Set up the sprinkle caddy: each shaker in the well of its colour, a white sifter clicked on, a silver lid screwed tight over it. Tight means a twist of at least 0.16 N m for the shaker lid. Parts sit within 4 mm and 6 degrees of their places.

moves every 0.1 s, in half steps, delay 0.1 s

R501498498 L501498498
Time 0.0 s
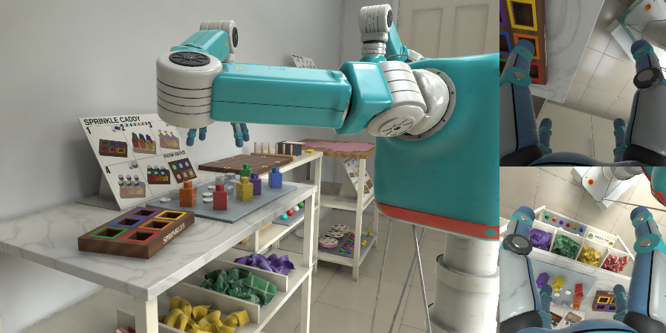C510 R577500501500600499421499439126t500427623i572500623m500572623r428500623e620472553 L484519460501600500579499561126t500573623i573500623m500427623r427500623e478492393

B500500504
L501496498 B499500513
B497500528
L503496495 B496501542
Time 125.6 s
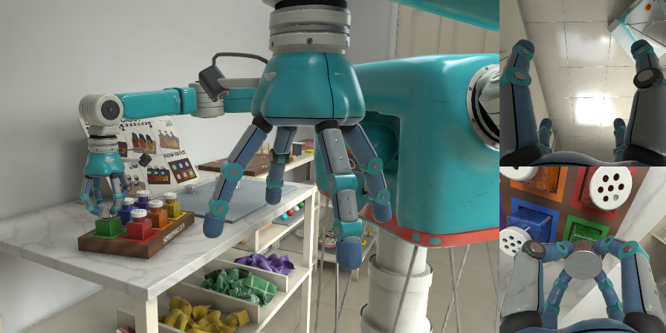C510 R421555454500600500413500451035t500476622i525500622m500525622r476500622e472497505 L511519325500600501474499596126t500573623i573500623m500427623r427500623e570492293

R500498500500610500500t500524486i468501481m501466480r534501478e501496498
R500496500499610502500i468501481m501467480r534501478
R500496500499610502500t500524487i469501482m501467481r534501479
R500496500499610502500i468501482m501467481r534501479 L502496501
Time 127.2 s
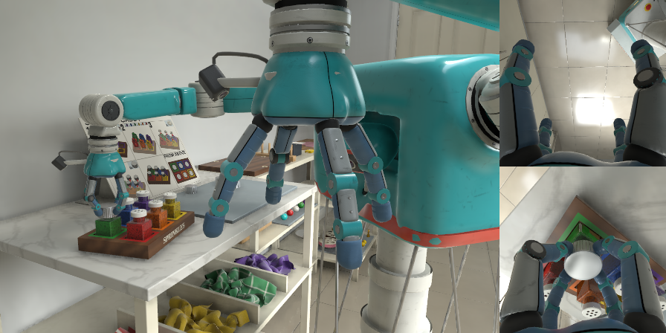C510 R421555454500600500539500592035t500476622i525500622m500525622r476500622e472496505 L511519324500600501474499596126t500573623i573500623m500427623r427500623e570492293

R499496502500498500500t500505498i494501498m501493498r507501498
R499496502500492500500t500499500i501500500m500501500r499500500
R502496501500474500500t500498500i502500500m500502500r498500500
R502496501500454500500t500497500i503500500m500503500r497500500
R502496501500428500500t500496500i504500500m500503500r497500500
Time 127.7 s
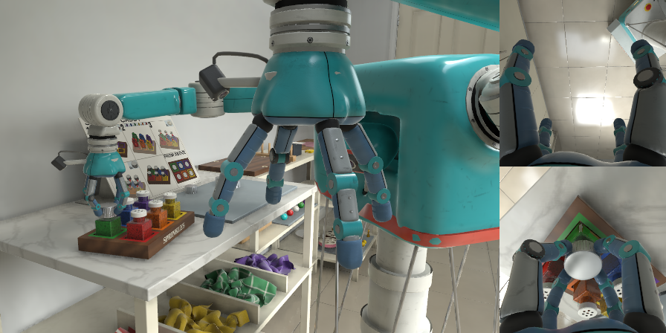C510 R421555454500600500526500597040t500474622i527500623m500527623r473500623e472496505 L511519325500600501474499596126t500573623i573500623m500427623r427500623e570492293

R503496499500408500500t500493500i506500500m500506500r493500500
R503496499500400500500
R502496501501396498500r496500500e500496496
R502496501501398498500
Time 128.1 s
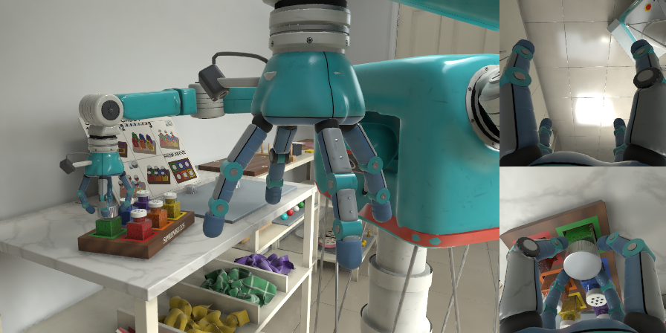C510 R421555454500600500459500591052t500467622i532500623m500532623r467500623e472497505 L511519325500600501474499596126t500573623i573500623m500427623r427500623e570492293

R501494498500398500500
R502496501500396500500
R502496501500398500500
R502496501500398500500e498496499
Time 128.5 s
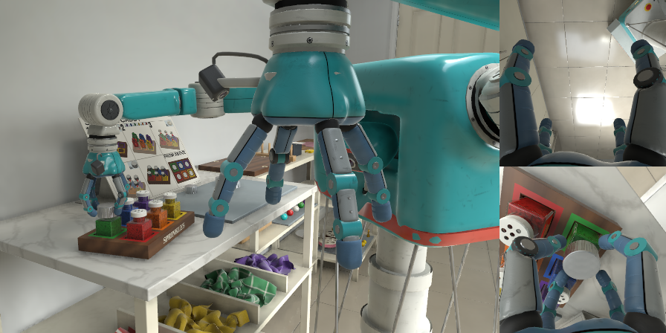C510 R421555454500600500407500536054t500466622i533500623m500534623r467500623e472497505 L511519324500600501474499596126t500573623i573500623m500427623r427500623e570492293

R502496501500398500500
R502496501500398500500
R502496501501398498500
R502496501501396498500
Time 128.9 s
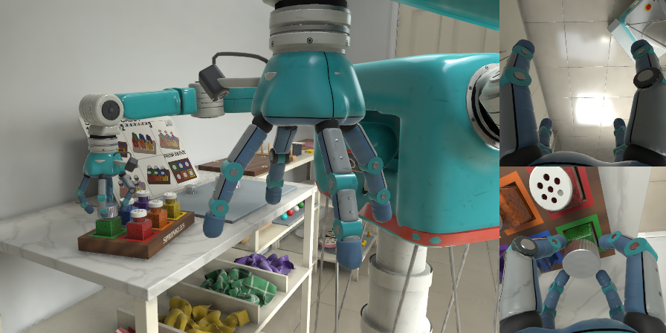C510 R421555454500600500412500453054t500466622i533500623m500534623r467500623e472497505 L511519325500600501474499596126t500573623i573500623m500427623r427500623e570492293

R500496500500398500500e500496500
R500496500500398500500
R502494501500398500500
R503496499500398500500
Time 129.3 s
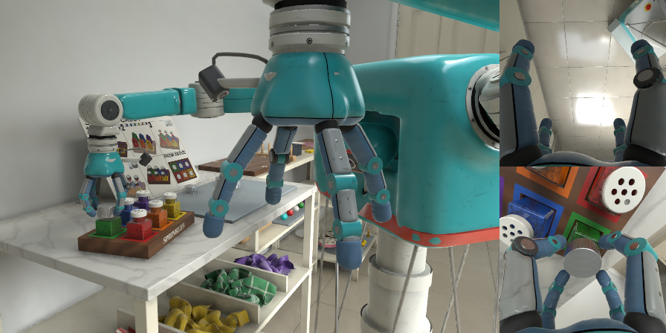C510 R421555454500600500470500405054t500466622i533500623m500534623r467500623e472497505 L511519325500600501474499596126t500573623i573500623m500427623r427500623e570492293

R502496501500398500500
R502496501501396498500e500496496
R502496501500404500500
R503496499500440500500
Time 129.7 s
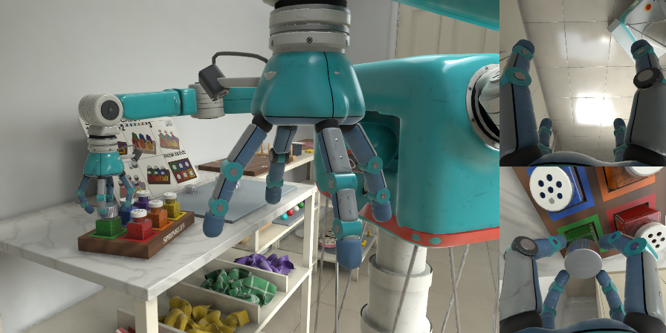C510 R421555454500600500535500407054t500466622i533500623m500534623r467500623e472497505 L511519325500600501474499596126t500573623i573500623m500427623r427500623e570491293

R502498501500480500500
hold
hold
hold
hold
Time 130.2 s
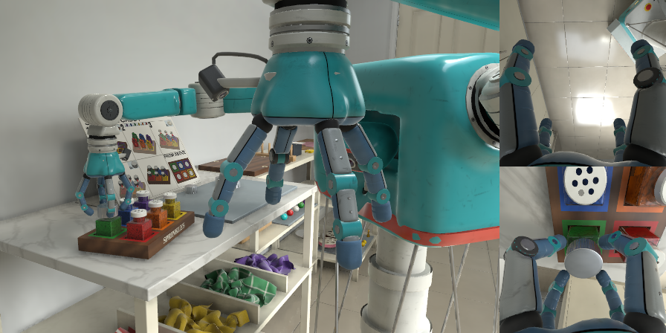C510 R421555454500600500551500414054t500466622i533500623m500534623r467500623e472497504 L511519325500600501474499596126t500573623i573500623m500427623r427500623e570492293

hold
R503494504
hold
R502496501
hold
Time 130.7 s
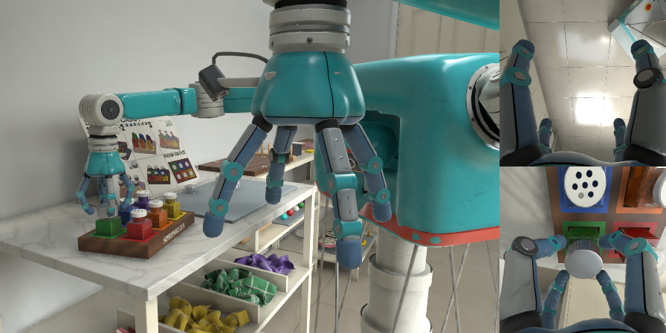C510 R421555455500600500551500414054t500466622i533500623m500534623r467500623e472497505 L511519325500600501474499596126t500573623i573500623m500427623r427500623e570492293

hold
Rt500507500i493500500m500492500r508500500
R502498501t500502500i497500499m500496499r504500499
R502498501500502500500t500510497i484500495m500484495r516500495
R502498501500506500500t500504500i496500500m500496500r504500500
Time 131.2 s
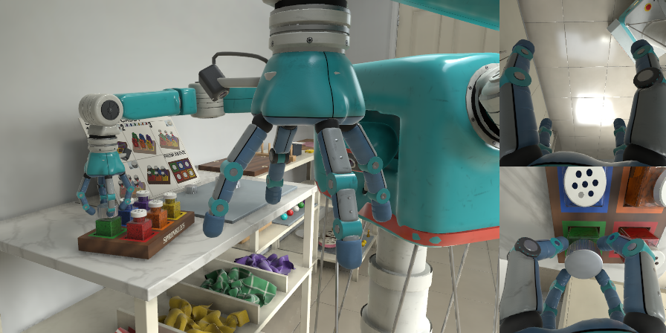C510 R421555454500600500551500414045t500470622i529500622m500529623r471500623e472497505 L511519325500600501474499596126t500573623i573500623m500427623r427500623e570492293

R502496501500520500500t500503501
R502496501500538500500t500500501i498500500m500498500r503500500
R502496501500568500500t500510496i482500493m500482493r518500493
R500496500502594501500t500520490i470500484m500469483r531500483e501496498
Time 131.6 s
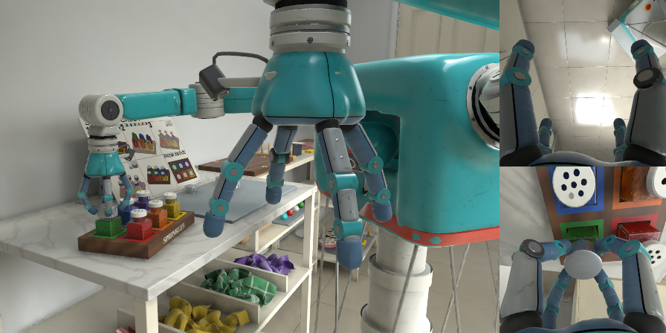C510 R421555454500600500531500405039t500474623i526500622m500526623r474500623e472497505 L511519324500600501474499596126t500573623i573500623m500427623r427500623e570492293

R500496500501608503500t500522488i467500480m500467480r533500479
R502496501499610502500
R501496503499610502500
R501496503500612500500r532500480e499494497
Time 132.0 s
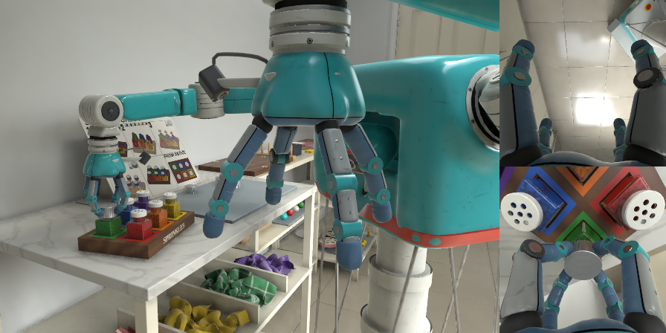C510 R421555454500600500454500411035t500476621i524500621m500524622r476500622e472497505 L511519325500600501474499596126t500573623i573500623m500427623r427500623e570492293

R500496500500610500500
R500494500499610502500
R502496501499610502500
R502496501499610502500
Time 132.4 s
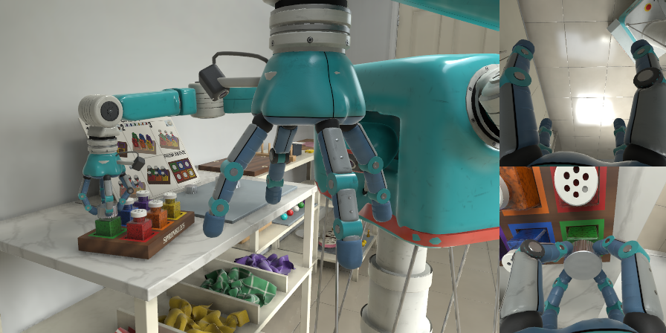C510 R421556454500600500401500485034t500476621i524500621m500524622r476500622e472497505 L511519325500600501474499596126t500573623i573500623m500427623r427500623e570492293

R502496501500610500500e500496500
R500496500500612500500
R500494500501610503500
R502496501501612503500
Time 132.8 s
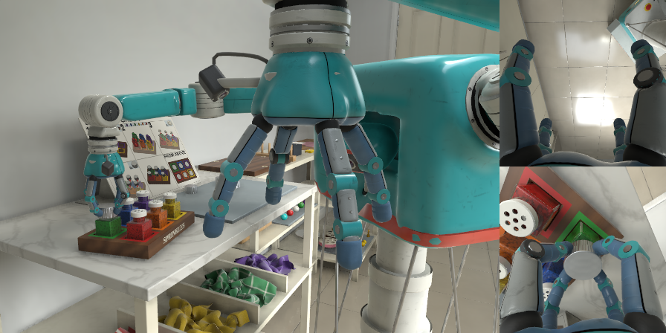C510 R421556454500600500416500554034t500476621i524500621m500524622r476500622e472497505 L511519324500600501474499596126t500573623i573500623m500427623r427500623e570492293

R501496503499612502500e499496502
R499496502499610502500
R500494500499610502500
R502496501500606500500
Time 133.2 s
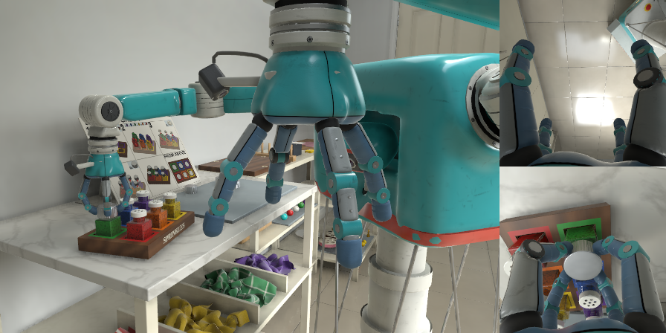C510 R421556454500600500494500600035t500476621i524500621m500524622r476500622e472497505 L511519324500600501474499596126t500573623i573500623m500427623r427500623e570492293

R502496501500584500500
R502496501501560503500e499494502
R500496500501532503500
hold
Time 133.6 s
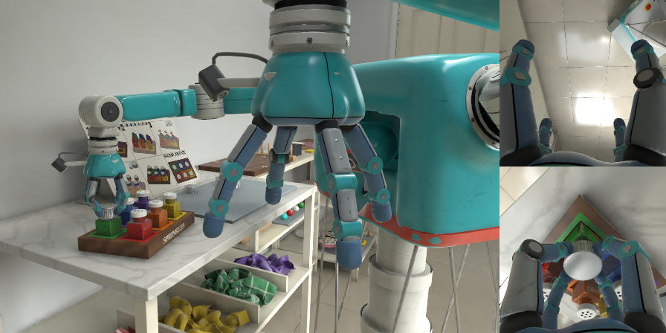C510 R421556454500600500539500592035t500476621i524500621m500524622r476500622e472497505 L511519325500600501474499596126t500573623i573500623m500427623r427500623e570492293

R502494501500502500500
hold
hold
R500494500500496500500t500515493i475500487m500475486r525500486
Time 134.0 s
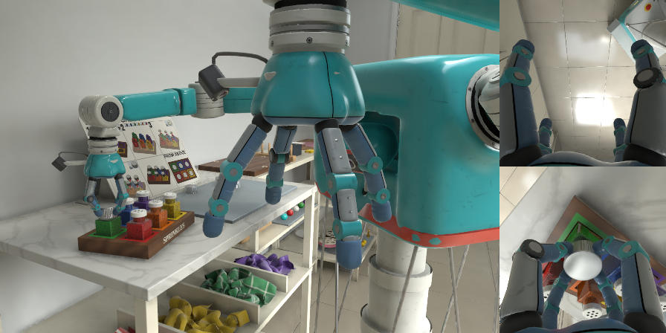C510 R421556454500600500541500591034t500476621i524500621m500524622r476500622e472497505 L511519324500600501474499596126t500573623i573500623m500427623r427500623e570492293

R500494500500492500500t500505498i491500497m500491497r509500497
R502494501499476502500t500499500i501500500m500501500r499500500
R502494501499454502500t500498500i502500500m500502500r498500500
R502494501500428500500t500497500i503500500m500503500r497500500
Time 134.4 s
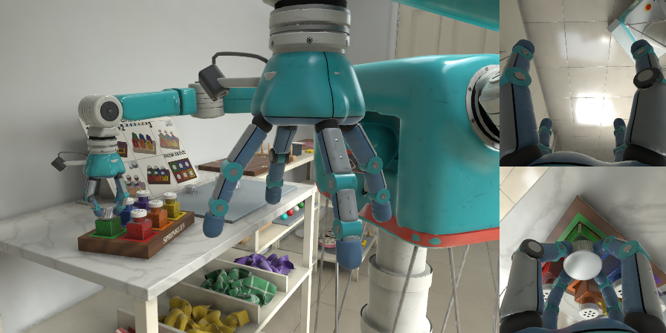C510 R421555454500600500523500597039t500474622i526500622m500526622r474500622e472497505 L511519325500600501474499596126t500573623i573500623m500427623r427500623e570492293

R502496501502408501500t500496500i503500500m500503500r497500500
R502498501502400501500i503500500m500503500r497500500
R502496501501398498500t500499500e500496496
R502496501501398498500i502500500m500503500r497500500
